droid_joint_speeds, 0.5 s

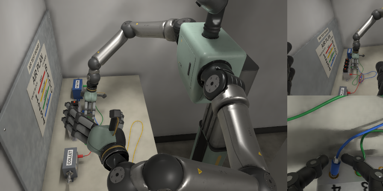R joints 74 44 -107 80 -45 -8 28, 602 -277 926, 23 12 -97, -12 99 10, 18, tips 0 -19 145, 23 91 138, 0 17 147, -23 92 137. L joints 27 79 2 93 -59 62 130, 511 359 1484, 28 -96 -10, -91 -23 -34, 126, tips 0 76 145, 23 -74 147, 0 -74 147, -23 -74 147. Torso joints 937. Base. Camera 472 839 1939, -15 -76 -63, -99 15 5

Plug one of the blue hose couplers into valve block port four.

[0.00, -0.01, 0.00, -0.02, 0.00, 0.01, 0.00, 0.94, 0.000, 0.010, 0.000, 0.000, 0.014, -0.011, 0.000, -0.014, 0.000, 0.000, 0.012, -0.009, 0.00, 0.00, 0.00, 0.00, 0.00, 0.00, 0.00, 0.00, 0.000, 0.000, 0.000, 0.000, 0.000, 0.000, 0.000, 0.000, 0.000, 0.000, 0.000, 0.000, 0.000, 0.000, 0.000, 0.000]
